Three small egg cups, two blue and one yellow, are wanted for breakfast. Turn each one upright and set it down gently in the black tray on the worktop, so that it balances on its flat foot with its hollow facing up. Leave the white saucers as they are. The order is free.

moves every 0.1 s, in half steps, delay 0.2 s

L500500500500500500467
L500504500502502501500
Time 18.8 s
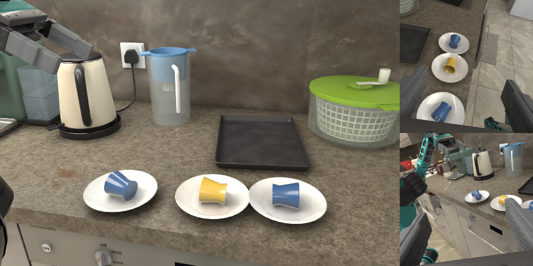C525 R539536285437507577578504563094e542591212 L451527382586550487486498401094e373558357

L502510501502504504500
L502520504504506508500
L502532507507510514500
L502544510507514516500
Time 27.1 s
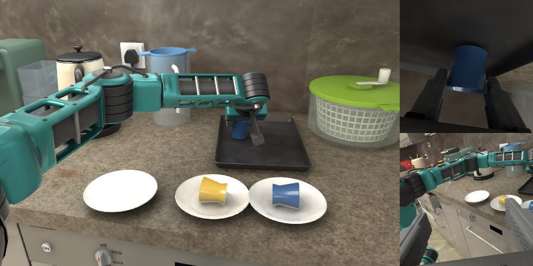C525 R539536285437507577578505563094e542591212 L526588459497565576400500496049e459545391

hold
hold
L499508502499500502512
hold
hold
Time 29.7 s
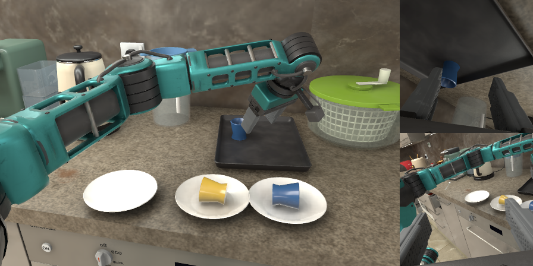C525 R539536285437507577578505563094e542591212 L534575424479583551417512446061e472539386

L526502402488466495500e542468468
L524502408490466497500e542470465
L524506418490466497500e539478465
L520508426491464498500e537484465
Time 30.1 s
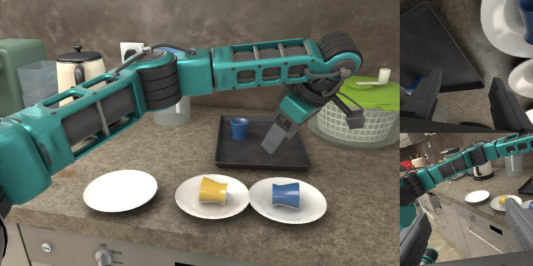C525 R539536285437507577578505563094e542591212 L540575402471588538433510426061e481535380

L516512437491464498500e533490470
L513516446492466501500e528496469
L510518456492466501500e527500473
L508514465493468502500e522504477
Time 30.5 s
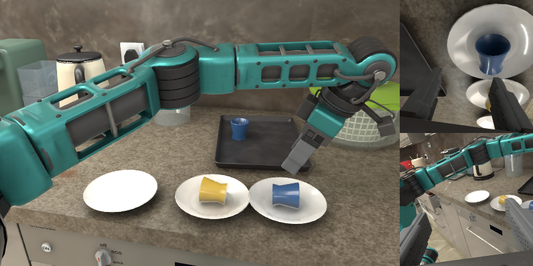C525 R539536285437507577578504563094e542591212 L544577386464590523456505410061e489531372

L505510475496476502500e517502483
L504508485497484500500e509500489
L502504494497492500500
hold
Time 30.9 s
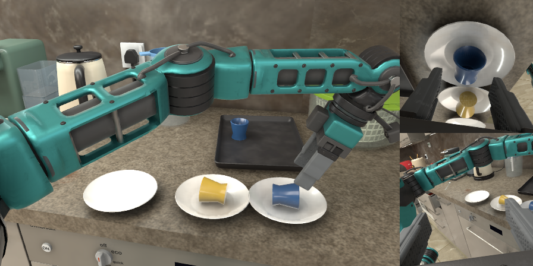C525 R539536285437507577578504563094e542591212 L545580379459591511476501403061e494531367

L500500500500500500500
hold
L500502500
L496510502
L493522502e494500508
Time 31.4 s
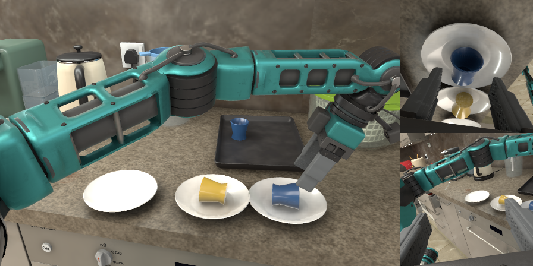C525 R539536285437507577578504563094e542591212 L546581378459591509478500402061e495532366

L492534504e492500509
L491540505
L490540502
L493536502
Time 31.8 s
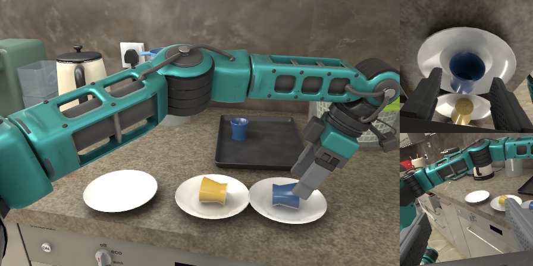C525 R539536285437507577578505563094e542591212 L544586379459591509478500402061e494532367

L496524502
L497514500
L497506500
hold
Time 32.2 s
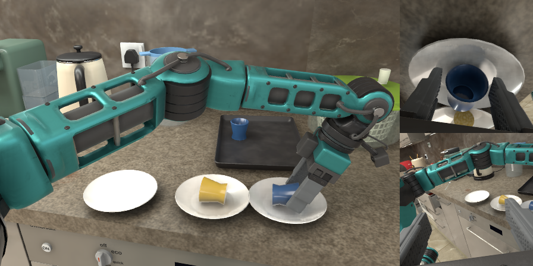C525 R539536285437507577578505563094e542591212 L543593380459591509478500402061e492535370

L500500500
L500500500500500500494
hold
hold
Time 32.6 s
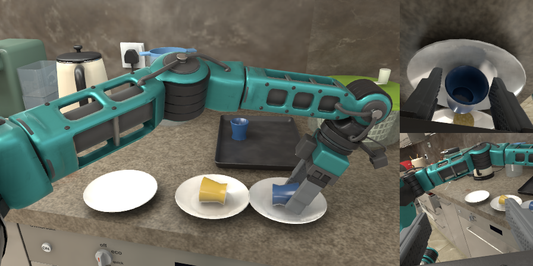C525 R539536285437507577578504563094e542591212 L542593380459591509478500402061e492535370

L500500500500500500494
hold
L500500500500500500494
hold
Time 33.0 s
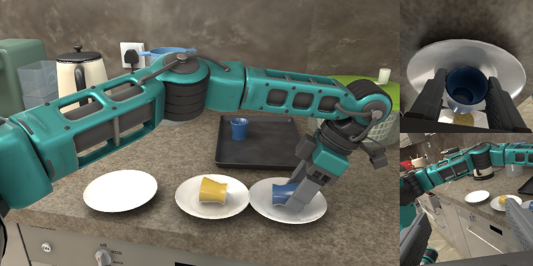C525 R539536285437507577578504563094e542591212 L542594380459591509478500402049e492535370

L500500500500500500494
L500498500
L500490500
L500478500
L500464500
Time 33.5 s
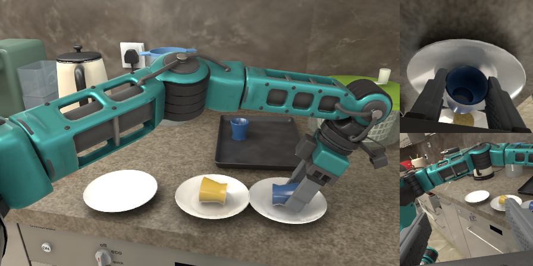C525 R539536285437507577578505563094e542591212 L542593380459591509478500402049e492535370

L500454500
L501454498
L501462498
L500478500
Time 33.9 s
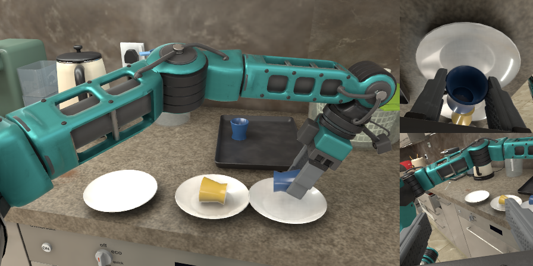C525 R539536285437507577578505563094e542591212 L542585380459591509478500402049e492532370

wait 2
L500500500
hold
L500494503502500494500
L502488507503498487500
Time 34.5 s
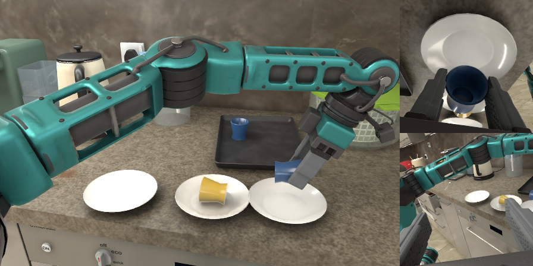C525 R539536285437507577578505563094e542591212 L543581380459591509478500402049e492529369

L504482511504496477500
L504478514504494470500
L505478519504494467500
L506482524504494467500
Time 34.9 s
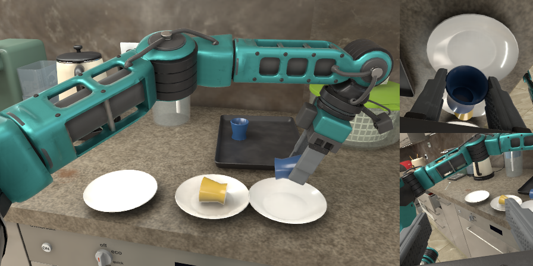C525 R539536285437507577578505563094e542591212 L543579381468594511479504402049e487527373

L509490530503492466500
L509496536503492466500
L508496540503494466500
L510496545503494466500
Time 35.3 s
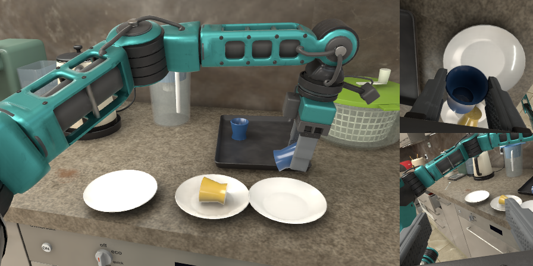C525 R539536285437507577578504563094e542591212 L544575386492599513487512402049e475524381

L510498550501494464500e445508525
L512498554501494464500
L512498557500494466500
L511498559498494465500
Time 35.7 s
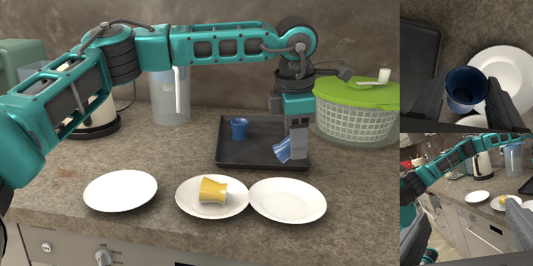C525 R539536285437507577578505563094e542591212 L547575396518597514495515401049e463526387

L511498556498494465500
L510498550498494465500
L509498546497494466500
L507498542497496466500
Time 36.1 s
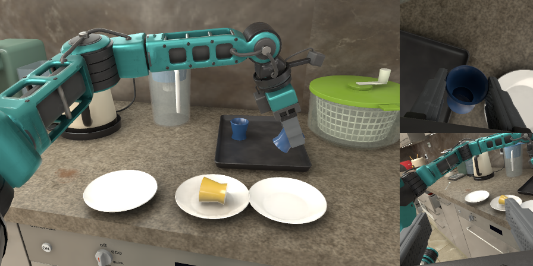C525 R539536285437507577578505563094e542591212 L549574409543589514504514401049e453531391

L505502538495496465500
L503510531495496465500
L502518525495496465500
L502526520495498465500
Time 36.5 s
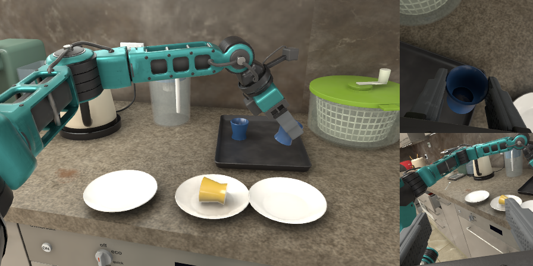C525 R539536285437507577578504563094e542591212 L551574418564575514511509401049e444537394

L502530517493498468500
L500532513495498472500
L498534509498498483500
L500534503498500493500
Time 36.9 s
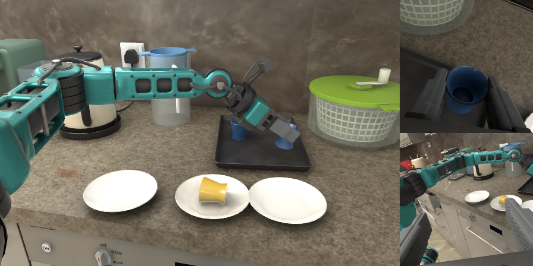C525 R539536285437507577578504563094e542591212 L552579423581557512514501401049e437543395

L500530500
L500524500500500500500
L500516500
L500510500
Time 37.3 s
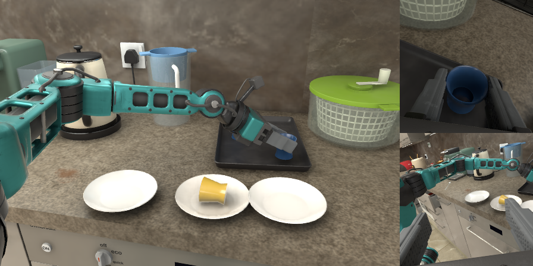C525 R539536285437507577578505563094e542591212 L551587424586550512515498401049e435547395

hold
hold
L500502500
L500504500
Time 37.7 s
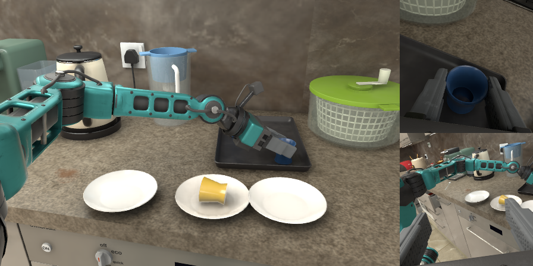C525 R539536285437507577578504563094e542591212 L551589424586550512515499401049e436548395

hold
L500506500500500500500
hold
hold
L500506500500500500512
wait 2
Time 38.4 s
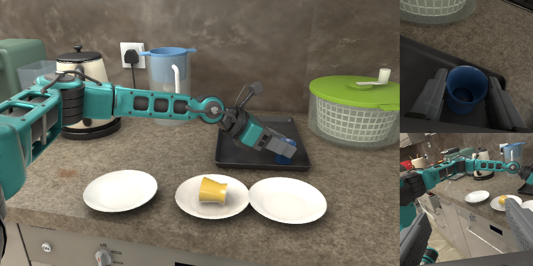C525 R539536285437507577578504563094e542591212 L551589424586550512515499401049e436548395

hold
hold
hold
hold
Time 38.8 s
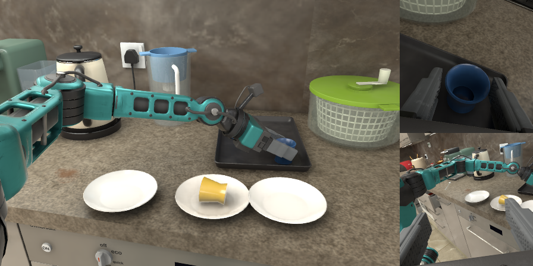C525 R539536285437507577578505563094e542591212 L551590424586550512515499401061e436548395

hold
L494484498
L485468496
L475454495500500503500
L468446492500502503500
L454448477501506508500
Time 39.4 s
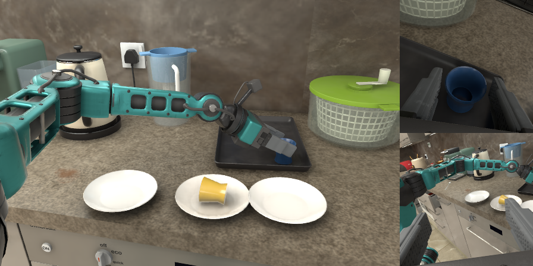C525 R539536285437507577578505563094e542591212 L550587424586550512515499401061e434547394

L438458462501510514500
L427476447502514520500
L419494435502518523500
L417504428502520523500
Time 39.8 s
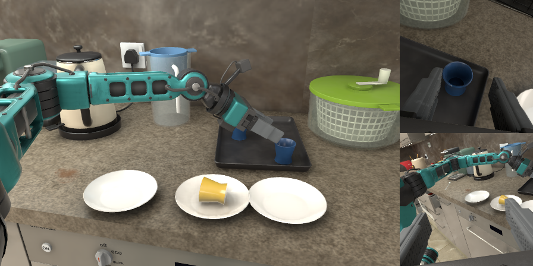C525 R539536285437507577578505563094e542591212 L540576419583555509511500401061e423545393

L414508426501520524500
L412512427501520524500e442514476
L414518428501522521500e446518474
L420520431498522522500e452518473
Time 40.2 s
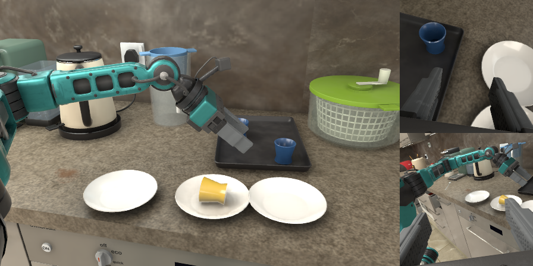C525 R539536285437507577578505563094e542591212 L521575404573568500498503400061e409546389

L426516436498520522500e461512478
L446512452499516517500e476506485
L466510472498512512500e486506491
L483506486
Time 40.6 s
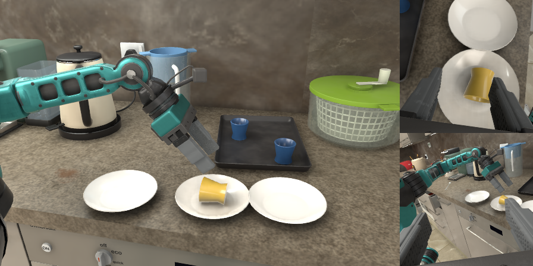C525 R539536285437507577578504563094e542591212 L503579389561579490482501402061e398549384

hold
hold
hold
L504510498
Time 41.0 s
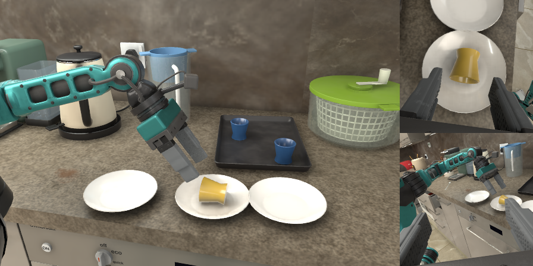C525 R539536285437507577578504563094e542591212 L498580385556582487477500403061e396550382

L507524498
L513536497
L514542496
L513540497
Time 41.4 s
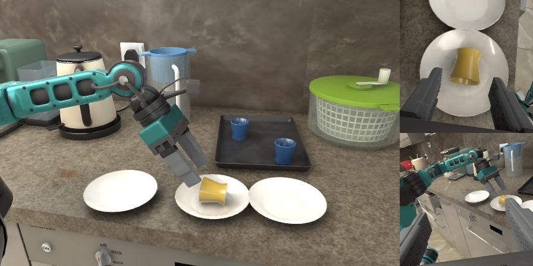C525 R539536285437507577578504563094e542591212 L500584385556582487477500403061e396550383

L510534498
L508524499
L506514499
hold
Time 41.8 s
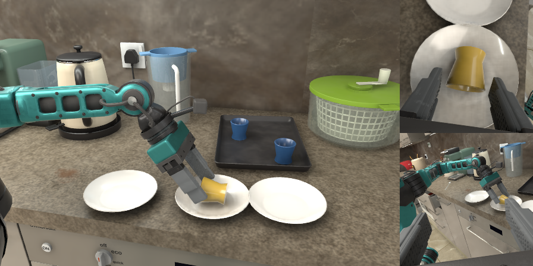C525 R539536285437507577578505563094e542591212 L502592384556582486477500403061e398549384

hold
L500500500502500501494
hold
L500500500500500500494
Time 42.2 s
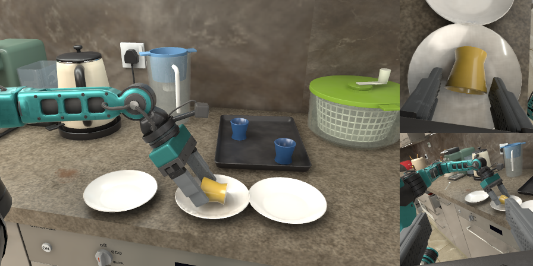C525 R539536285437507577578504563094e542591212 L503593384556582487477500403061e399549384

L499500502500500500494
hold
L500500500500500500494
hold
